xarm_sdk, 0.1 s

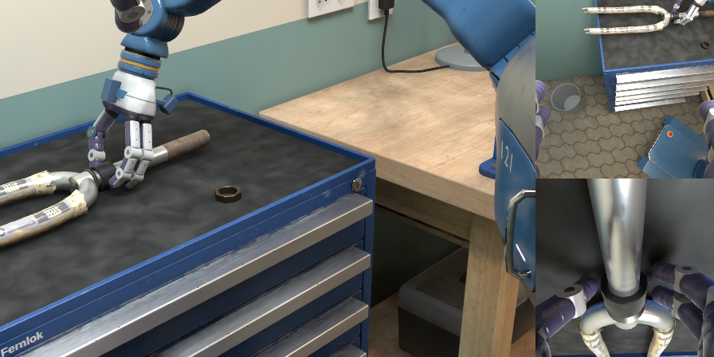R 657 -358 984, 30 30 -91, -72 70 0, 47, tips 0 -32 145, 12 31 147, -12 31 146. L 571 194 1334, 35 -58 -74, -83 -56 4, 126, tips 0 75 145, 12 -74 147, -12 -74 147. Camera 400 717 1474, 2 -91 -42, -100 -2 -2
right.set_servo_cartesian([657.3, -357.7, 983.6, -179.7, 25.0, -134.1])
right.set_gripper_position(314)
right.move_thumb(0.0, -32.3, 145.5)
right.move_index(11.5, 31.4, 147.1)
right.move_middle(-11.5, 31.3, 146.4)
left.set_servo_cartesian([571.1, 194.1, 1334.4, 176.9, -42.3, -53.9])
left.set_gripper_position(850)
left.move_thumb(0.0, 75.1, 145.4)
left.move_index(11.5, -74.1, 146.5)
left.move_middle(-11.5, -74.1, 146.5)

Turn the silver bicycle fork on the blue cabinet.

right.set_servo_cartesian([656.5, -358.4, 988.3, -179.7, 24.8, -134.0])
right.set_gripper_position(311)
right.move_thumb(0.0, -32.5, 145.5)
right.move_index(11.5, 31.5, 147.0)
right.move_middle(-11.5, 31.7, 146.4)
